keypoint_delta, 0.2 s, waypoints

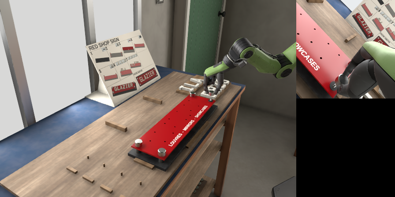R 281 483 1025, 1 100 1, -97 1 26, 9, tips 15 29 125, 15 62 126, 6 45 62, -10 43 56. Base. Camera 579, 0 45 89, 100 -1 0

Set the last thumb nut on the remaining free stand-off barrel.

R500500501490500501508500496t500515496i502485495m500501500r500500500 B500500500
